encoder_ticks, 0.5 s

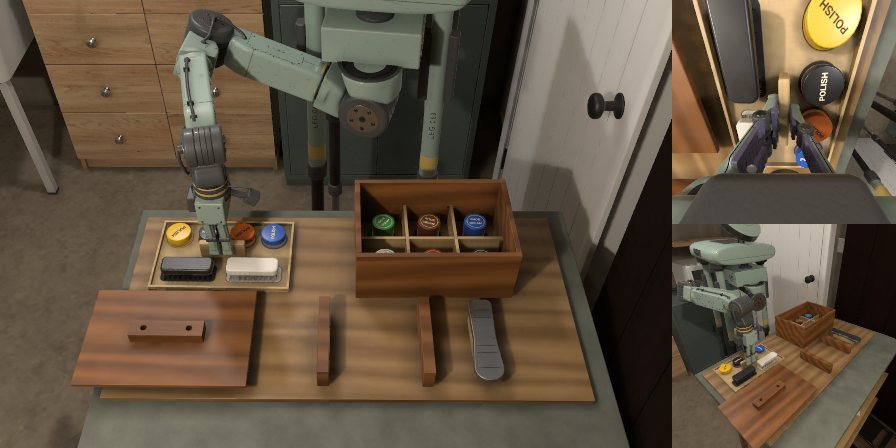R joints 97 109 -80 116 111 -90 103, 567 -244 55, 0 0 -100, -99 -13 0, 12. Torso joints 566. Base. Camera 1466 131 1097, -68 -11 -72, -15 99 -1
3155,3287,1137,3370,3314,1024,3221,12,566,0,0,2048

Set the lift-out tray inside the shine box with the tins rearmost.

3154,3314,1196,3343,3362,977,3191,0,567,0,0,2048
